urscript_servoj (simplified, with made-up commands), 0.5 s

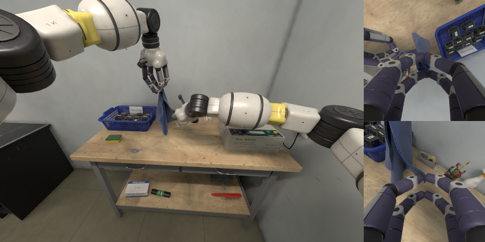R joints 98 24 -91 97 -134 66 -42, 938 -20 172, 80 20 -56, 43 -85 31, 0, tips 30 -11 235, 29 13 236, -29 9 234, -29 -9 235. L joints 125 2 -118 37 -59 88 89, 955 137 378, 32 0 -95, 48 86 16, 0, tips 30 10 235, 29 -9 236, -29 -4 233, -29 23 233. Torso joints 565. Camera 161 -2 558, 88 -2 -47, -2 -100 0
right: servoj([1.7123, 0.4139, -1.5946, 1.6915, -2.3315, 1.1465, -0.7281])
right: rq_move(255)
right: set_thumb([0.030, -0.011, 0.235])
right: set_index([0.029, 0.013, 0.236])
right: set_middle([-0.029, 0.009, 0.234])
right: set_ring([-0.029, -0.009, 0.235])
left: servoj([2.1838, 0.0431, -2.0580, 0.6501, -1.0224, 1.5346, 1.5608])
left: rq_move(255)
left: set_thumb([0.030, 0.010, 0.235])
left: set_index([0.029, -0.009, 0.236])
left: set_middle([-0.029, -0.004, 0.233])
left: set_ring([-0.029, 0.023, 0.233])
set_torso([0.565])

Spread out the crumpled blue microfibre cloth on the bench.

right: servoj([1.8688, 0.4146, -1.6018, 1.3409, -1.7938, 1.0668, -1.6292])
right: set_thumb([0.029, 0.014, 0.222])
right: set_index([0.029, -0.024, 0.216])
right: set_middle([-0.029, -0.024, 0.216])
right: set_ring([-0.029, 0.024, 0.217])
left: servoj([2.1471, 0.0310, -2.0696, 0.6082, -1.1705, 1.3882, 1.0194])
left: rq_move(254)
left: set_thumb([0.030, -0.016, 0.222])
left: set_index([0.029, 0.028, 0.215])
left: set_middle([-0.029, 0.025, 0.217])
left: set_ring([-0.029, -0.008, 0.220])
set_torso([0.564])
